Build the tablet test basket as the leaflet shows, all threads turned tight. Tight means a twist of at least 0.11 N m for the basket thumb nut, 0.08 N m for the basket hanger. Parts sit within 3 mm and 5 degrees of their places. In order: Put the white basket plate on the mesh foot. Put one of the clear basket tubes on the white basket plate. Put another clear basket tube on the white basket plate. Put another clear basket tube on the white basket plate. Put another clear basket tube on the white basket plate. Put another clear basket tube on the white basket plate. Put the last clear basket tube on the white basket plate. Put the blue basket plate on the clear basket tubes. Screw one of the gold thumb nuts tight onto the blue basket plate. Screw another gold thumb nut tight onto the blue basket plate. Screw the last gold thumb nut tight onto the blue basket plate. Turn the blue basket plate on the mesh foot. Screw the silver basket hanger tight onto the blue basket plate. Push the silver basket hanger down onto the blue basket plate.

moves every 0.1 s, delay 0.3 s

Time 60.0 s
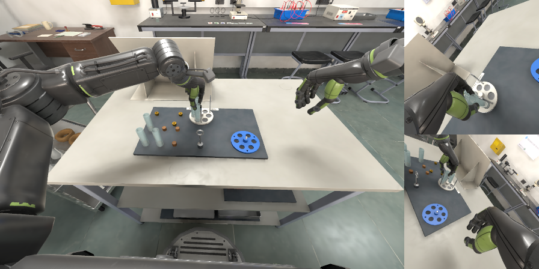C548 R575560332500600500453500588016t515531624i522562625m504562625r487562621l472565609e629551262 L495580364500600500454500411009t515470624i516437625m507455562r490457556l478458550e414540310 E502548

L499500499
hold
hold
Lt501495499i501505499
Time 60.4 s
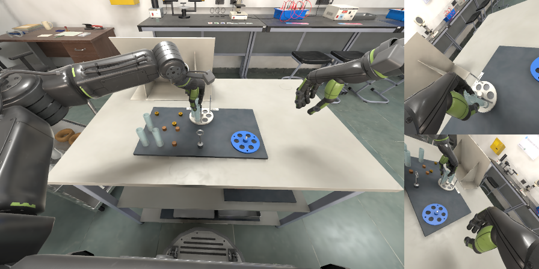C548 R575560332500600500453500588016t515531624i522562625m504562625r487562621l472565609e629551262 L495581364500600500454500411009t515470624i516437625m507455562r490457556l478458550e414541310 E502548

Lt500499500i500501500
Lt500502500i500498500
Lt500504500i500496500
Lt500504500i500496500
Lm500500501
Li500498500m500501505r500501502l500501501
Lm500501506r500502506l501502505
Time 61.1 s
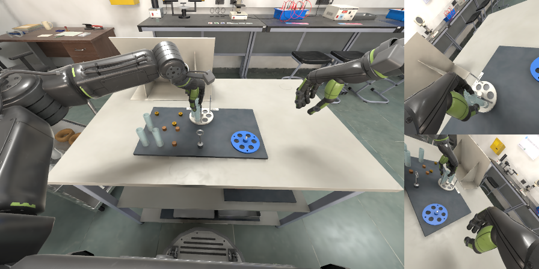C548 R575560332500600500453500588016t515531624i522562625m504562625r487562621l472565609e629551263 L495581364500600500454500411014t515473624i516433625m507455562r490457556l478458550e414541311 E502548

Lt500501500m500500506r500502504l500502504
Li499499500m499500506r500501507l501501506
L499495499m499500505r500501505
L499488499m500500502r500501505l501500504
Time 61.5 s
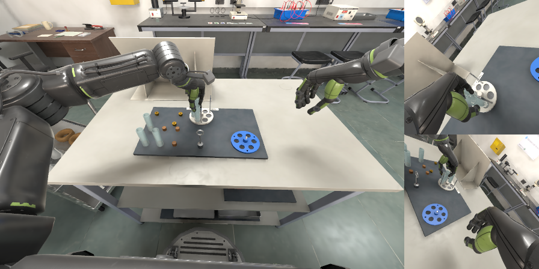C548 R575560332500600500453500588016t515531624i522562625m504562625r487562621l472565609e629551263 L495581364500600500454500411017t515475624i516431625m507456567r490459559l479460553e414541311 E502548

L499477499m500500502r500500502l500500502
L499467500
L492470492500499500500t500502500i500499500e496483495
L478485479500496500500m500500501
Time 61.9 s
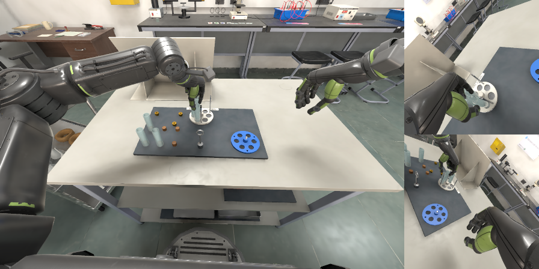C548 R575560332500600500453500588016t515531624i522562625m504562625r487562621l472565609e629551262 L495578364500600500454500411018t515476624i515430626m506456572r490460566l479461559e414540310 E502548

L467497469500494500500
L464501467500494499500
L464500467500494500500
L465500467499494500500
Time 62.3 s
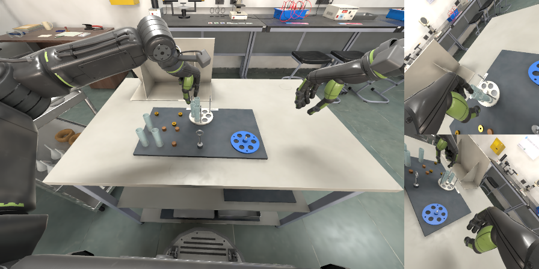C548 R574560332500600500453500588016t515531624i522562625m504562625r487562621l472565609e629551262 L489569358500600500457500410020t515477624i515429626m506456574r490460566l479461559e410534308 E502548

L466500467499494500500
L465500467500494500500
L468504470500494501500e473501472
L474510475499495501500
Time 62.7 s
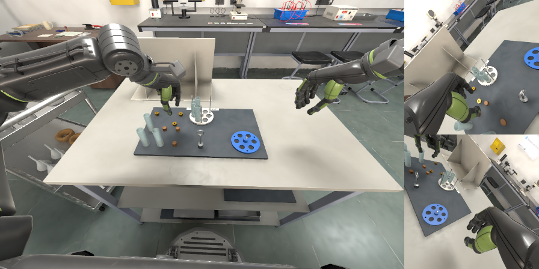C548 R575560333500600500453500588016t515531624i522562625m504562625r487562621l472565609e629551263 L475570344501600500466501406020t515478624i515429626m506456574r490460566l479461559e396536298 E502548

L483511483499497500500
L492506492
hold
hold
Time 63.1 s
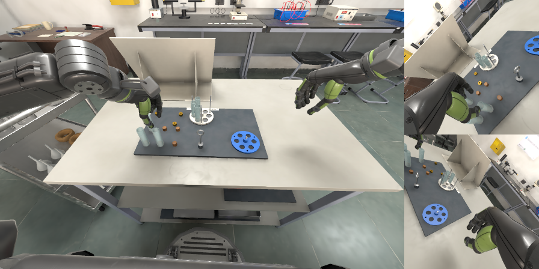C548 R575560333500600500453500588016t515531624i522562625m504562625r487562621l472565609e629551263 L463573333500600501473501404020t515478624i515429626m506456574r490460566l479461559e384537287 E502548

hold
L500507499
L500516499
L500519499
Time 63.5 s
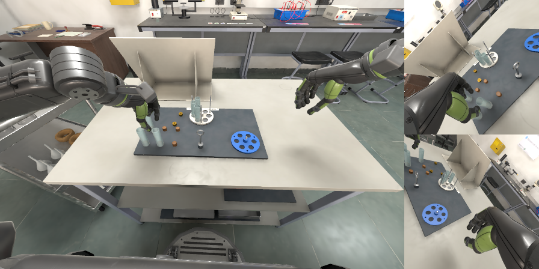C548 R575560333500600500453500588016t515531624i522562625m504562625r487562621l472565609e629551263 L462574332500600500473500404020t515478624i515429626m506456574r490460566l479461559e382538285 E502548

L500517499t500496500i500506500
L500511499
Lt500496501i500506500
Lt500496501i500506500
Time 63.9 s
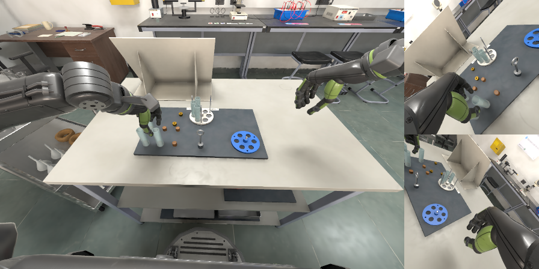C548 R575560333500600500453500588016t515531624i522562625m504562625r487562621l472565609e629551263 L462580332500600500473500404020t515478624i515429626m506456574r490460566l479461559e382541285 E502548

Lt500496500i500506500
Lt500494500i501506500
Lt501496499i501504499
Lt501492498i501508497m500500499r500500499l500500499
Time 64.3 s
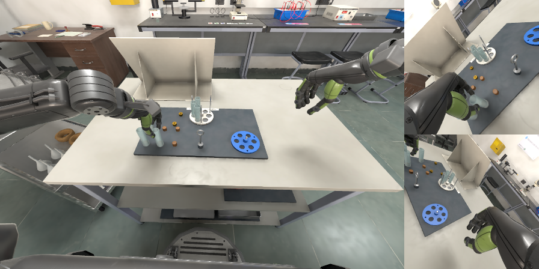C548 R575560333500600500453500588016t515531624i522562625m504562625r487562621l472565609e629551263 L462582332500600500473500404011t515473625i515436626m506456574r490460566l479461559e382542285 E502548

Lt501488496i502512495m500500497r500500497l500500497
Lt501487496i502512496l501500497
Lm500500497r500500497
Lm500500497r500500497l501499498
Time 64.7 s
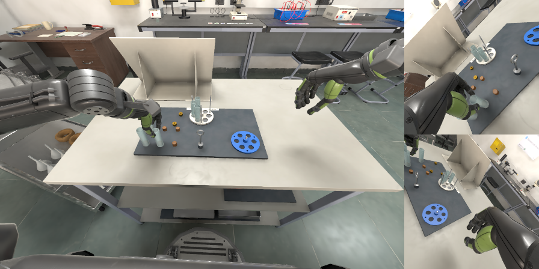C548 R575560333500600500453500588016t515531624i522562625m504562625r487562621l472565609e629551263 L462582332500600500473500404009t515472625i515438626m506456574r490460565l479461559e382542285 E502548

Lm500500497l500500498
Lm500500497r500500497l500500498
Lm500500497r500500497l500500498
L500496499
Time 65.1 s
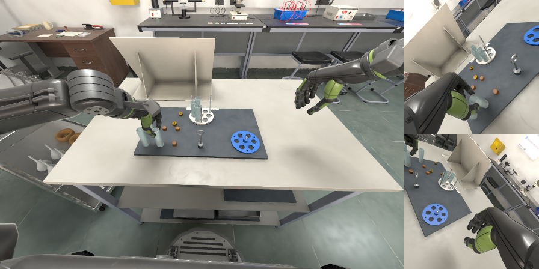C548 R575560333500600500453500588016t515531624i522562625m504562625r487562621l472565609e629551263 L462582332500600500473500404009t515471624i516438625m506456570r490460561l479460555e382542285 E502548

L500478499m500500497r500499498l500499498
L499458500
L499448500
L501449500m500499498r499499499l500499499e508475502
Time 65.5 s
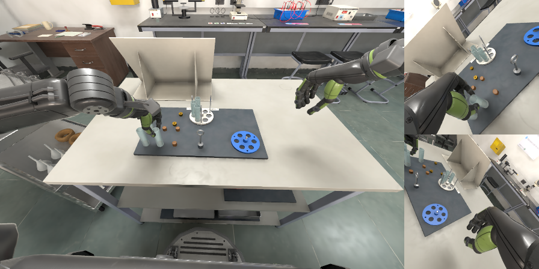C548 R575560333500600500453500588016t515531624i522562625m504562625r487562621l472565609e629551263 L462581332500600500473500404009t515471624i516438625m507456566r491460558l479460553e382542285 E502548

L506457506
L513468514
L523483524r500499499
L530494533
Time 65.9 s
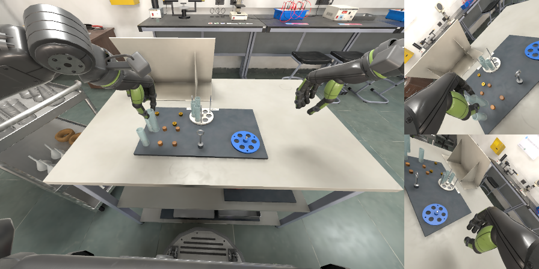C548 R575560333500600500453500588016t515531624i522562625m504562625r487562621l472565609e629551263 L462560332500600500473500404009t515471624i516438625m507455563r490459557l478459551e384534286 E502548

L534500537
L535501537
L534500536
L534499536e539495521
